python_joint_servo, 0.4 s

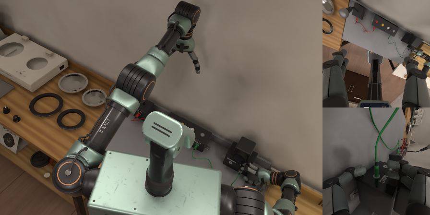R joints 16 34 49 93 -81 -108, 515 -358 45, 31 79 -52, 15 50 85, 42, tips 0 -30 130, 12 29 131, -12 30 129. L joints 111 -21 3 8 -113 112, 624 10 534, 0 0 -100, 0 -100 0, 126, tips 0 75 145, 12 -74 147, -12 -74 147. Torso joints 870. Base. Camera -340 -29 1327, 68 7 -73, 17 -98 7
right.servo_j([0.286, 0.587, 0.861, 1.629, -1.421, -1.891])
right.gripper.move(0.042)
right.move_thumb(0.000, -0.030, 0.130)
right.move_index(0.012, 0.029, 0.131)
right.move_middle(-0.012, 0.030, 0.129)
left.servo_j([1.945, -0.361, 0.047, 0.138, -1.968, 1.962])
left.gripper.move(0.126)
left.move_thumb(0.000, 0.075, 0.145)
left.move_index(0.012, -0.074, 0.147)
left.move_middle(-0.012, -0.074, 0.147)
torso.move(0.870)
base.move(0.000, 0.000, 0.000)

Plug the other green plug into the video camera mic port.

right.servo_j([-0.012, 0.726, 1.336, 1.784, -1.291, -1.667])
right.gripper.move(0.047)
right.move_thumb(0.000, -0.032, 0.130)
right.move_index(0.012, 0.030, 0.131)
right.move_middle(-0.012, 0.035, 0.130)
left.servo_j([1.933, -0.362, 0.067, 0.135, -1.977, 1.963])
